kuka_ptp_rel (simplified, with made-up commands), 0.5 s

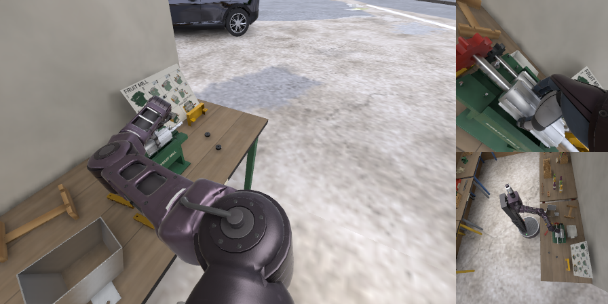R joints 76 17 91 66 -43 -73 -77, 499 -553 192, -5 -5 -100, 97 -22 -4, 44, tips 13 9 104, 18 65 105, 4 65 106, -11 67 103, -23 62 92. Torso joints 759. Base. Head -76 44. Camera 73 -85 684, 18 -70 -69, -97 -25 0

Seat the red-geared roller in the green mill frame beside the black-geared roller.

PTP_REL {A1 -2.48, A2 0.83, A3 2.50, A4 -3.09, A5 1.70, A6 3.17, A7 -1.12}
GRIP(28.4)
SET_torso({t1 1.6})
